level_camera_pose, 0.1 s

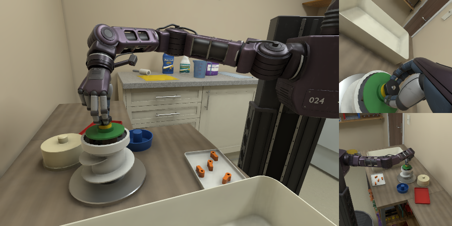R -153 161 401, 0 100 0, 9 0 -100, 29, tips 12 18 104, 21 60 105, 4 60 106, -9 35 47, -18 35 42. Base. Camera 1139, 1 34 94, 100 -4 0
R462540350500600500509500400029t500500500i500500500m500500500r500500500l500500500 B500500500

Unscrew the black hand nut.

R462540351500600501470501405040t501492500i499508500m500508500r500499502l500500502
